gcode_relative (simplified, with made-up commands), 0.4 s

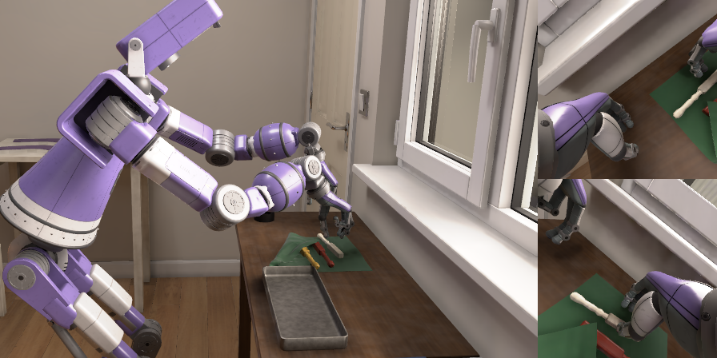R 636 29 54, 0 0 -100, 99 16 0, 27, tips 15 26 124, 23 68 125, 6 68 125, -10 40 66. L 625 230 82, -34 1 -94, -94 1 34, 30, tips 15 -24 125, 24 -69 126, 7 -70 125, -10 -41 66. Base. Camera 271 -1420 584, 12 96 -25, 99 -11 3

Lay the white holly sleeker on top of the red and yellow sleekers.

T1 G91 G1 X0.1 Y-0.9 Z-5.5 A0.0 B0.0 C0.0 S27.6
T2 G91 G1 X0.0 Y0.0 Z0.0 A0.0 B0.0 C0.0 S29.6
